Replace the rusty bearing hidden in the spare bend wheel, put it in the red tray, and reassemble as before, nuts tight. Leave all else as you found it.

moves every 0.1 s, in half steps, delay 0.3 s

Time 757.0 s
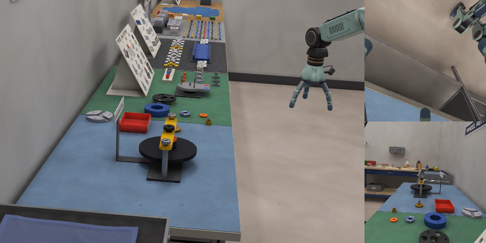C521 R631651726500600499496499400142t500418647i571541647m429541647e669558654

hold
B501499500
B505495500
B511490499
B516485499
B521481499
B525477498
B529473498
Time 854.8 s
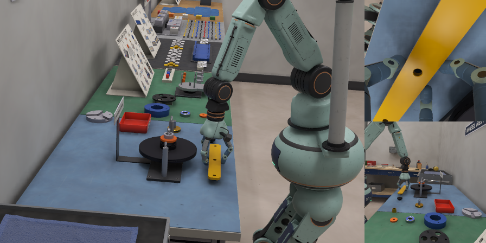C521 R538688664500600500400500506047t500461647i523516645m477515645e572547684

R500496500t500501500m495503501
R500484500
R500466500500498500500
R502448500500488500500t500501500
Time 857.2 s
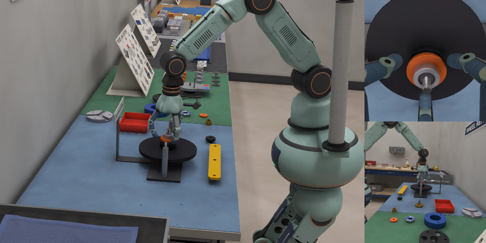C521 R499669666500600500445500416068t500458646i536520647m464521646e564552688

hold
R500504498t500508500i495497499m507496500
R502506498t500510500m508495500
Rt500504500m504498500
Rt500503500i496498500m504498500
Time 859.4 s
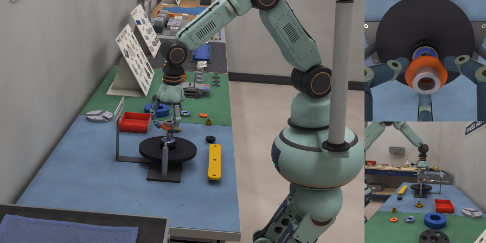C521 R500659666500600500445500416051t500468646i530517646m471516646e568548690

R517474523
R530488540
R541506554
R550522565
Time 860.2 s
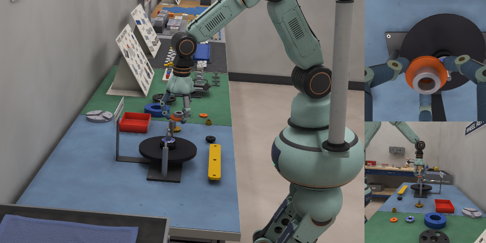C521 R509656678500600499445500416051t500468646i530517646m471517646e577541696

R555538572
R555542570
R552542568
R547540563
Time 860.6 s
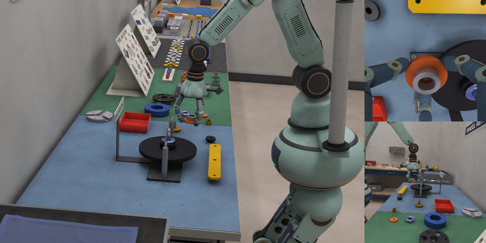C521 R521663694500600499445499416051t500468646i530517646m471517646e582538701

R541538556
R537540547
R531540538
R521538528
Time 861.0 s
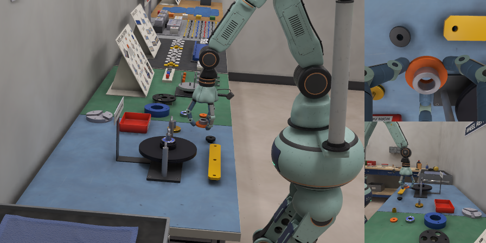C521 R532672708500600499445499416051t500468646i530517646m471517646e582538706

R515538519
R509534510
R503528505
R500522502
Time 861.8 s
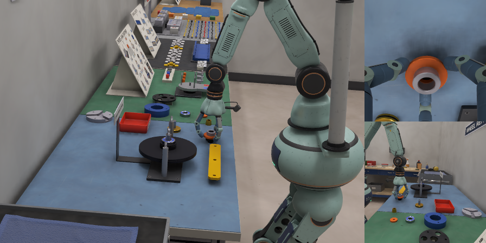C521 R540687718500600500445500416051t500468646i530517646m471517646e572544712

hold
R500500500t500504499i493497498m507497498
R500498500t500499500i499500500m500499500
Rt500498500i502501500m498501500
Rt500496500i503502500m497502500
Rt500492500i506504500m494504500
Rm494503500
Ri503502500
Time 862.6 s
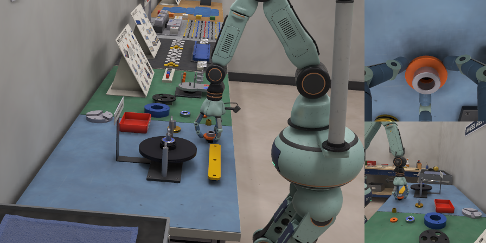C521 R540688718500600500445500416054t500466646i531518646m470518646e572544712

hold
R500492500
R500478500
R500462498
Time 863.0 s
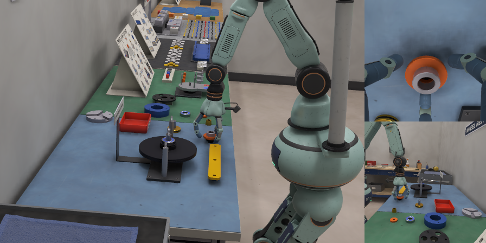C521 R540688718500600500445500416067t500459646i536521646m464521646e572544712

R497448495
R486440483
R471440462
R456442442
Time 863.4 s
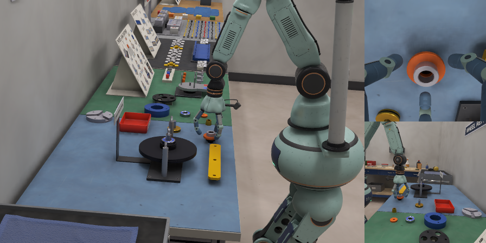C521 R540683718500600500445500416068t500458646i536521646m463521646e576541711

R445446428
R440450423
R439452421
R439456421
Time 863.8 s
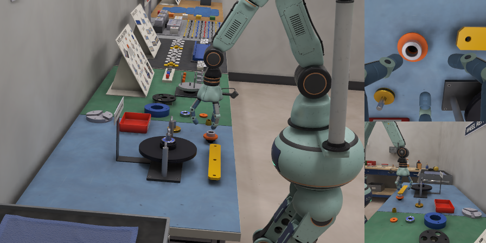C521 R534670711500600500445500416068t500458646i536521646m463521646e585537707

R439458420
R436462418
R436470418
R439480420
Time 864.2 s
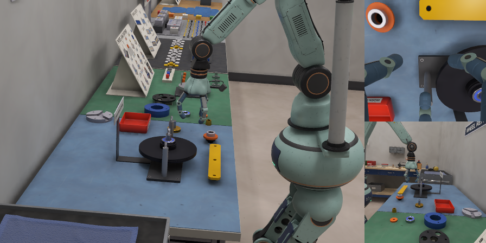C521 R521660694500600501445501416068t500458646i536521646m463521646e584537701

R444494426
R454512441
R466530458
R480548476
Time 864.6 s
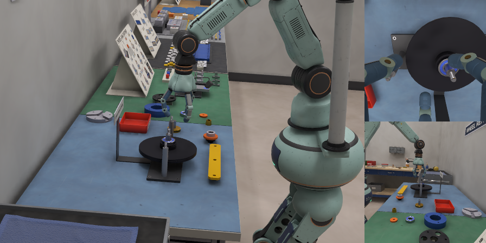C521 R507653676500600501445501416068t500458646i536521646m463521646e577542695

R493564489
R498570498
R500564502
R500550500
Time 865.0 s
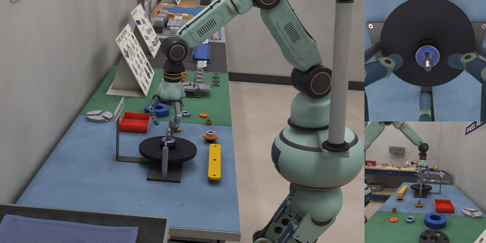C521 R500659667501600501445501416068t500458646i536521646m463521646e568548690

R500534500
R500522500
hold
hold
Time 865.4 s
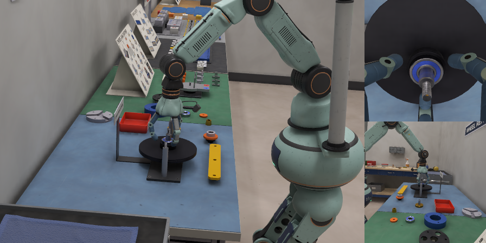C521 R499672666500600500445500416068t500458646i536521646m463521646e563553688

hold
R502502500t500509500i492495500m509495500
R502506500t500506500i492495499m508495499
Rt500503500i497498500m503498500
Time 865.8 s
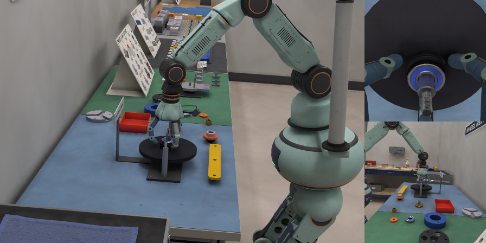C521 R499675666500600500445500416068t500458646i536521646m463521646e561555687

Rt500501500i499499500m501499500
Rt500511497i486492496m514492496
Rt500521493i473485489m526485489
Rt500526490i467481483m533482483
R500500500
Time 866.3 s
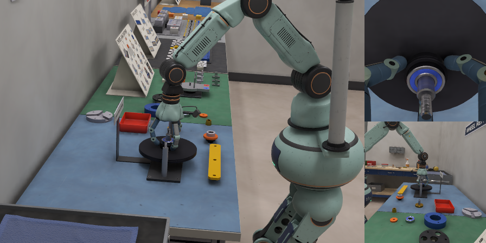C521 R500676666500600500445500416056t500464646i532518646m469518646e561555687

hold
R500498500
R500490500
R500478500
R500462500
R500452500
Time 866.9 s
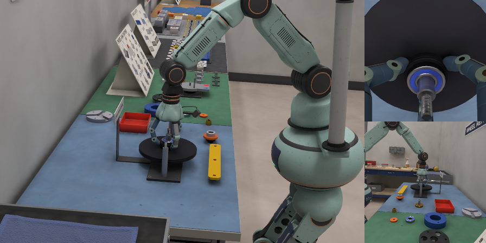C521 R500676666500600500445500416051t500468646i530517646m471516646e561555687

R500440500
R500434500
R502440500
R502450500
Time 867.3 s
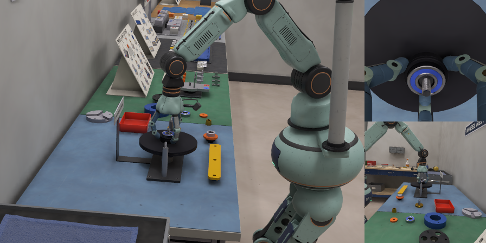C521 R500668666500600500445500416051t500468646i530517646m471516646e564552688

R500462500
R500472500
R500484500
hold
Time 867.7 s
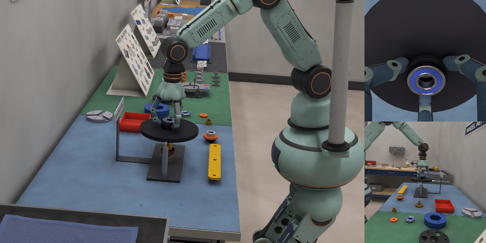C521 R500656666500600500445500416051t500468646i530517646m471516646e569547690

R500496500
Ri467483483
R500494500
R500480500
R502466498
R509460486
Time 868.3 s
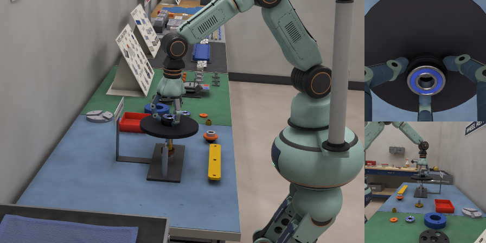C521 R500654666500600500445500416051t500468646i530517646m471516646e571546690

R515462466
R522470442
R529484420
R535496408
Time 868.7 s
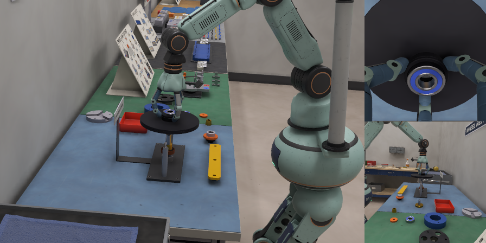C521 R500649665500600500445500416051t500468646i530517646m471516646e573545690

R538502405
R538504405
R538506403
R536510404
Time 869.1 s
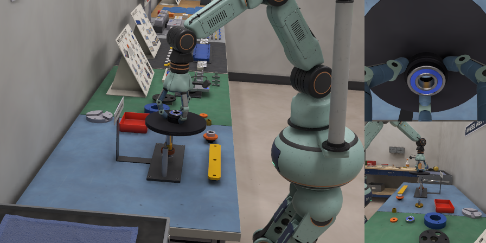C521 R506645649500600501445501416051t500468646i530517646m471516646e576544685

R535518408
R533532412
R532546417
R527560428
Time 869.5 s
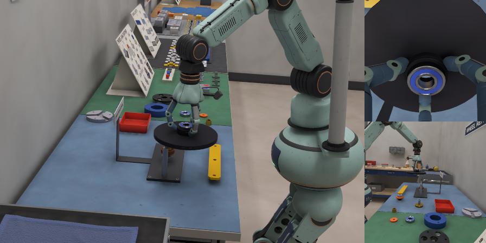C521 R514647628500600501445501416051t500468646i530517646m471516646e576547675

R523570439
R520572450
R515572460
R511566469
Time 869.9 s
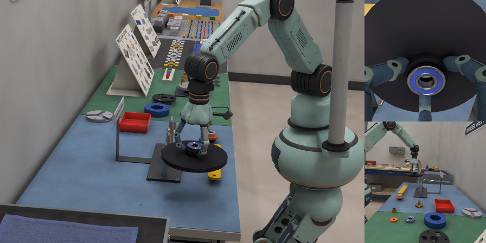C521 R520658610500600501445501416051t500468646i530517646m471516646e574554664

R510558473
R508548482498500500500m532484483
R506544488
R503536493
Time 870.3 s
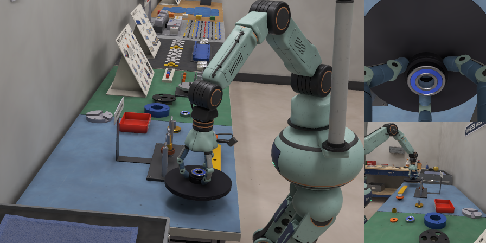C521 R524674601500600501445501416051t500468646i530517646m471516646e571563655

R502528498
R500516500
R500510502
hold
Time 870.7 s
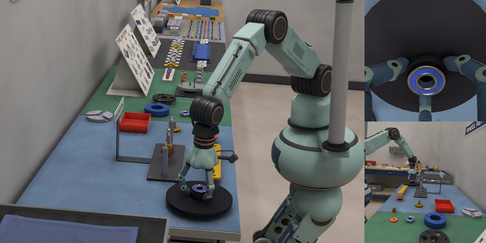C521 R525685598500600500445500416051t500468646i530517646m471517646e569569651

hold
R500502500t500512496i482491494m517491494
R500500500t500499500i500499500m500499500
Rt500498500i502501500m498501500
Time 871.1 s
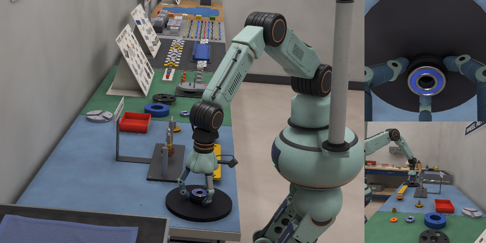C521 R525687598500600500445500416051t500468646i530517646m471517646e568570650

Rt500496500i503502500m497502500
Rt500493500i505503500m494503500
Rt500493500i505503500m494503500
Ri503502500
R500492500t500498500
R500478500t500499501
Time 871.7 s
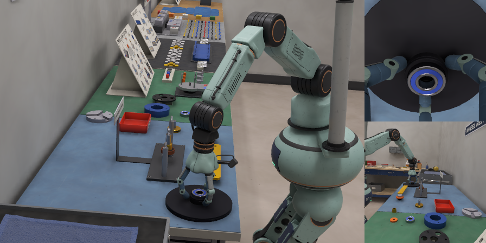C521 R525687598500600500445500416060t500463646i534519646m467519646e568570650

R500462502t500510501i491495501m509495501
R497446507t500511501i490494501m510494501
R493432522t500512500i490494500m510494500
R485426542t500504499i495497499m505497499
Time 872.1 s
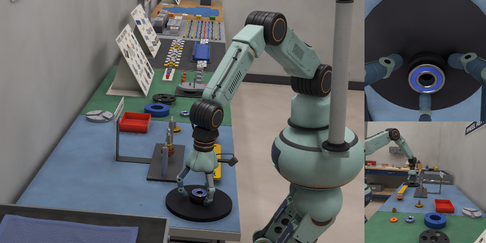C521 R525685598500600500445500416069t500458646i537521646m463521646e569569651

R477426563t500512496i485491494m515492494
R472428574t500504499i494497498m505497498
R469434579t500512496i485492494m514492494
R469438581t500495502i506503503m495503503
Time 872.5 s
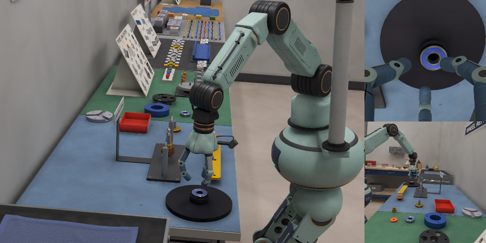C521 R523672602500600500445500416044t500471646i526515647m474515647e572561657

R468442585
R467452591
R464466594
R461482599
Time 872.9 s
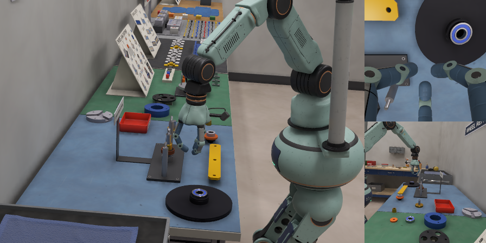C521 R517657619500600499445499416021t500479644i515509643m484509643e574551669

R461496599
R463506599
R464516594
R468524585
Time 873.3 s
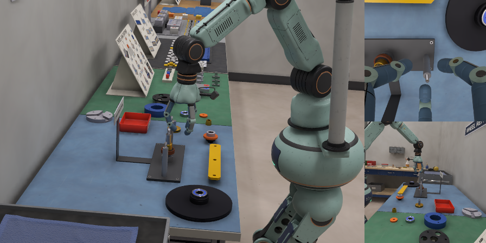C521 R509649639500600499445499416039t500472646i524513647m476514646e575546681

R474534567
R482544545
R489552525
R496566511
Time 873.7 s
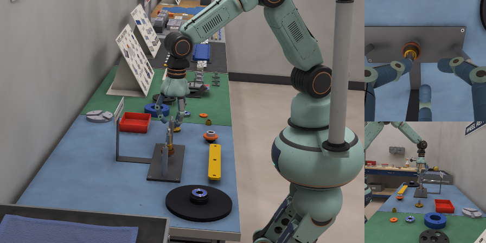C521 R502652660500600499445499416039t500472646i524514647m476514646e572546688

R498568502
R500562498
R500548498
R500534500
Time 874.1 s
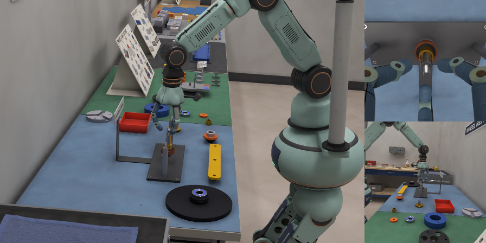C521 R499664667500600500445500416039t500472646i524514647m476514646e566550689

R500520500
hold
hold
hold
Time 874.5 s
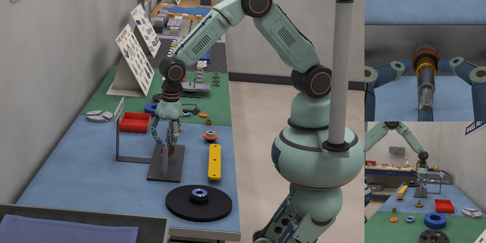C521 R499675666500600500445500416039t500472646i524514647m476514646e561554688

R502504500t500510500i495498500m504498500
R502508500
Rt500505500i495498500m504498500
Rt500503500i495497500m504498500
Rt500499500m504498500
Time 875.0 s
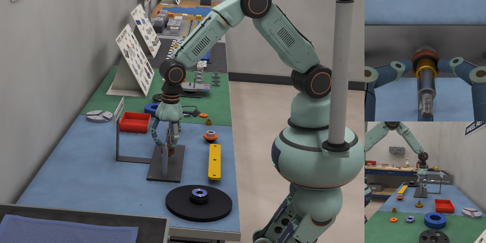C521 R499676666500600500445500416037t500474647i523513647m477513646e561555687

Rt500502499i498498499m501499499
Rt500505498i494496497m505497498
R500500500t500508497i491495495m507496496
R500492500m508496496
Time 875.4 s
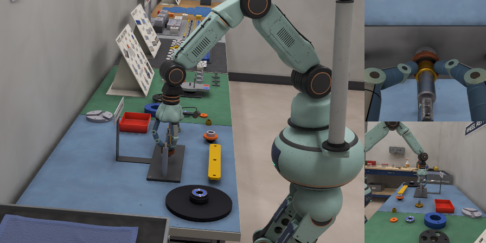C521 R500676666500600500445500416026t500480647i519511647m482511647e561555687

R500480500
R500468500i492495496
R500460500
R500452500
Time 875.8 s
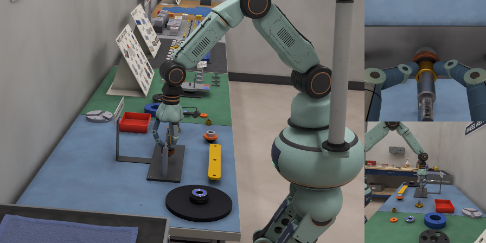C521 R500676666500600500445500416023t500481646i518510646m482510646e561555687

R500448500
R500450500
R500456500
R500466500
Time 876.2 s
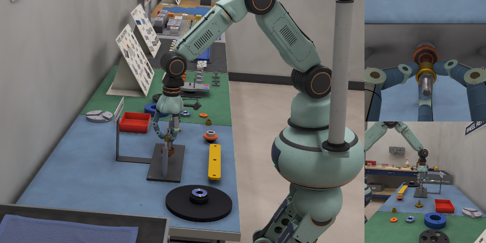C521 R500668666500600500445500416023t500481646i518510646m483510646e565551689

R500478500
R500488500
hold
hold
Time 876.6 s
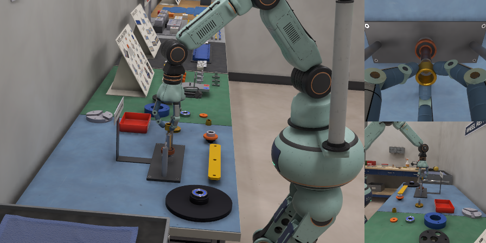C521 R500658666500600500445500416023t500481646i518510646m483510646e569548690

hold
R500486500
R502474500
R510470500
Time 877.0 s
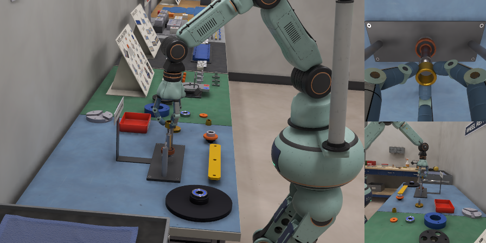C521 R500657666500600500445500416023t500481646i518510646m483510646e569547690

R522476499
R538496497
R555518498
R565538498
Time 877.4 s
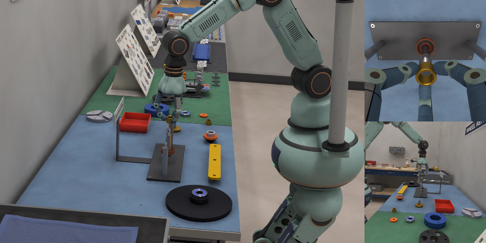C521 R501652666500600500445500416023t500481646i518510646m483510646e572545691

R571550496
R567558497t500508496i491493495m508496496
R557562497t500509496i490492495m510495496
R538566497t500510495i488492494m511495495
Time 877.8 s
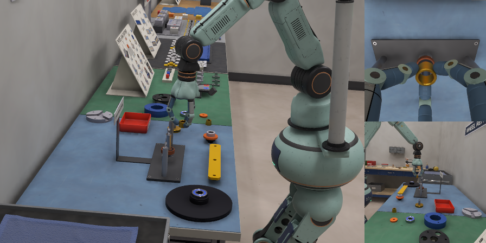C521 R513657666500600500445500416023t500481646i518510646m483510646e578542691

R520568498
R506566501
R500562500t500509496m511494495
R500554500
